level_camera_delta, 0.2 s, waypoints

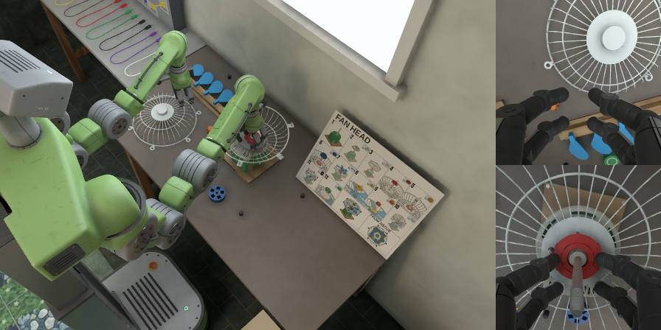R 6 1211 873, 0 100 0, 81 0 -59, 36, tips 19 -26 147, 18 26 147, -18 26 146, -18 -26 147. L -233 1191 1043, 0 100 0, -37 0 93, 20, tips 19 18 147, 18 -18 146, -18 -18 147, -18 18 147. Base. Camera 1350, 0 84 54, 100 0 0

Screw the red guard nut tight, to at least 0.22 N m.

R497501503500525500489t500506499i500492498m500493499r500508498 L500500500500500500501i500500500m500500500r500500499 B500500500
